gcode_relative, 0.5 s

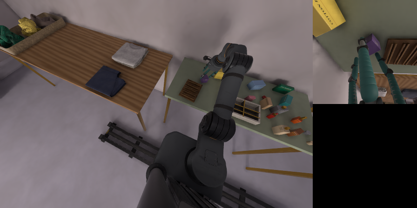R 772 88 56, 21 15 -97, -81 -53 -26, 75. Base. Camera -2 196 753, 42 20 -89, 43 -90 0

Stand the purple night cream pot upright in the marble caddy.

G91 G1 X0.0 Y0.3 Z-1.8 A0.0 B0.0 C0.0 S51.9
